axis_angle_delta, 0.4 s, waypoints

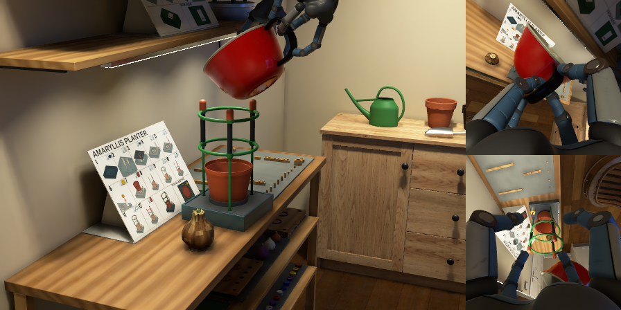R 853 -329 497, 4 25 -97, -57 80 18, 109, tips 0 -65 179, 64 0 179, 0 64 179, -64 0 179. L 673 17 612, 74 -21 -64, 62 -14 77, 97, tips 0 49 177, 6 0 177, 0 -67 177, -6 0 177. Base. Camera 159 1659 775, 36 -89 -29, -93 -37 0

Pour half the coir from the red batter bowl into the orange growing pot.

right position: 0.0 -0.1 0.0; gripper: 10.9; thumb: 0.0 0.1 0.0; index: 0.0 0.0 0.0; middle: 0.0 0.0 0.0; ring: 0.0 0.0 0.0
left position: -3.4 -6.4 2.0; rotation: 0.25 0.82 0.52 10.8; gripper: 8.2; thumb: 0.0 -3.7 -1.8; index: -4.9 0.0 -5.2; middle: 0.0 6.4 -2.7; ring: 4.9 0.0 -5.1
base: 0.0 0.0 0.0
